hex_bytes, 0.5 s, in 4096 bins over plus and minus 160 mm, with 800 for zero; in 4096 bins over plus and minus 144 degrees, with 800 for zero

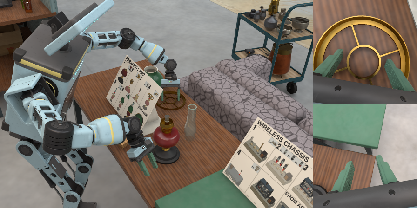R -8 1072 1007, 42 85 -32, -59 -1 -81, 46. L 104 1240 1745, 2 87 -50, -100 1 -3, 86. Base. Camera 1257, 1 59 81, 100 -1 0

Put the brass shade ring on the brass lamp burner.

80080080080080080095E8037FF804800800800825800800800
